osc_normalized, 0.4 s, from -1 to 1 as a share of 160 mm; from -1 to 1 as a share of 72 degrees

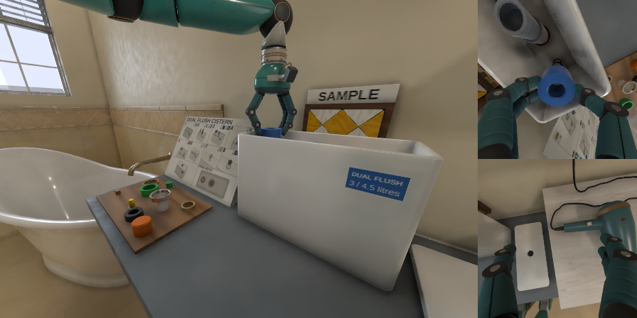R 457 -247 1115, 58 -1 -81, -2 -100 0, 126, tips 0 -75 146, 12 74 147, -12 74 147. L 527 312 1028, 0 -1 -100, -88 48 -1, 47, tips 0 32 145, 12 -32 146, -12 -32 146. Base. Head 46 17. Camera 173 67 1078, 67 68 -30, 72 -70 0

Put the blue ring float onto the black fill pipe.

[0.000, 0.000, 0.000, 0.000, 0.000, 0.000, -1.00, 0.000, 0.000, 0.000, 0.000, 0.000, 0.000, 0.000, 0.000, 0.000, 0.002, 0.000, -0.107, 0.000, 0.000, 0.000, 0.49, 0.000, 0.000, 0.000, 0.000, 0.000, 0.000, 0.000, 0.000, 0.000, 0.000, 0.000, 0.000, 0.000, 0.000]
